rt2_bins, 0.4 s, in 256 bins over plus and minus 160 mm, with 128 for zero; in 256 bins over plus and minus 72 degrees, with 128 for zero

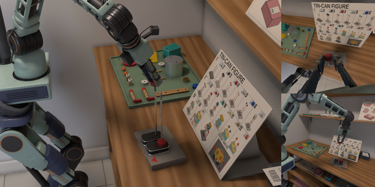R 461 -362 290, 40 22 -89, 47 -88 0, 29. Base. Camera 222 -1551 1012, 14 83 -54, 98 -18 -4

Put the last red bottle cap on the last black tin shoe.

0 128 128 122 128 128 128 254 128 128 128
